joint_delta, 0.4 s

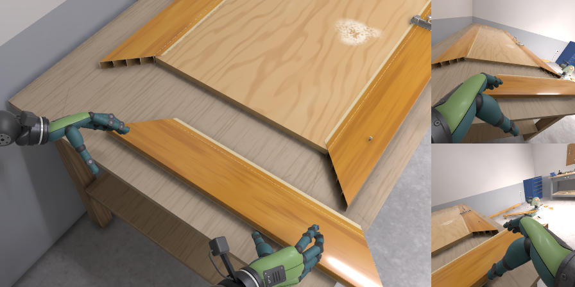R joints 9 27 -18 91 -1 -20 86, 639 -227 94, 61 57 -55, 78 -57 27, 96, tips 15 -12 123, 21 106 124, 4 106 125, -13 107 122, -28 104 102. L joints -21 13 -5 124 17 -40 54, 442 151 97, 41 -66 -63, -88 -48 -6, 96, tips 15 12 123, 21 -106 124, 4 -106 125, -13 -107 122, -28 -104 102. Camera 311 -485 952, 32 49 -81, 83 -55 -1

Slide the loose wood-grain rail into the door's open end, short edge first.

R508444516462417488474500 L484501456480411507537500
